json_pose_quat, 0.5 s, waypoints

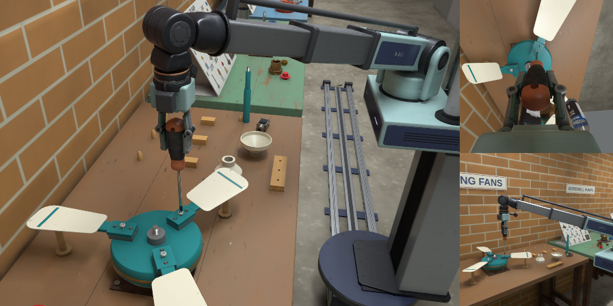R 646 623 1160, -1 0 -100, -99 11 1, 35. Base. Camera 449 1321 1601, 11 -83 -54, -99 -14 2
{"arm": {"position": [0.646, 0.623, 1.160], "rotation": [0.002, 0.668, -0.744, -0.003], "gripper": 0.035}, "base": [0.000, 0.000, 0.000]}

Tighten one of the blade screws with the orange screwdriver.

{"arm": {"position": [0.647, 0.626, 1.160], "rotation": [-0.001, 0.968, -0.253, -0.001], "gripper": 0.025}}
